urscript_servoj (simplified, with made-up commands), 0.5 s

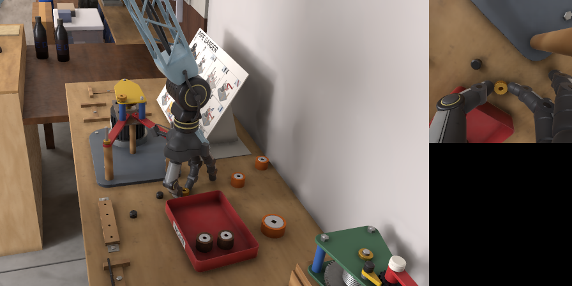R joints 28 40 -1 114 1 27 -30, 582 -292 864, 0 -1 -100, 100 1 0, 24, tips 0 -24 176, 30 96 176, 0 23 178, -30 95 176. Torso joints 538. Camera -220 -833 1572, 75 43 -51, 53 -84 7
servoj([0.4961, 0.6950, -0.0144, 1.9824, 0.0091, 0.4629, -0.5282])
rq_move(215)
set_thumb([0.000, -0.024, 0.176])
set_index([0.030, 0.096, 0.176])
set_middle([0.000, 0.023, 0.178])
set_ring([-0.030, 0.095, 0.176])
set_torso([0.538])

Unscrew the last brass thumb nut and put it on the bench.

servoj([0.3418, 0.5807, -0.1516, 2.0046, 0.1476, 0.5657, -0.1178])
rq_move(180)
set_thumb([0.000, -0.035, 0.176])
set_index([0.030, 0.121, 0.161])
set_middle([0.000, 0.033, 0.178])
set_ring([-0.030, 0.123, 0.159])
